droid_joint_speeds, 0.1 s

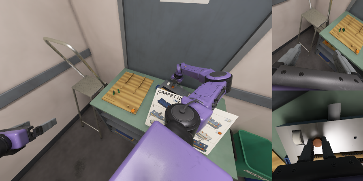R joints 75 106 75 69 84 76 26, 233 -755 72, 0 0 -100, -100 -2 0, 26. L joints 144 54 44 129 75 36 30, 503 100 327, 57 -48 -67, -65 -76 0, 94. Torso joints 835. Base. Head -49 49. Camera 102 -59 708, 43 -49 -75, -75 -66 0

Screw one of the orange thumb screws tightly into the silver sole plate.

[0.08, -0.01, -0.07, -0.01, -0.04, 0.00, 1.77, 0.76, -0.01, -0.01, 0.00, -0.01, 0.00, 0.00, 0.00, 0.00, 0.001, 0.000, 0.000, 0.00, 0.00, 0.00]
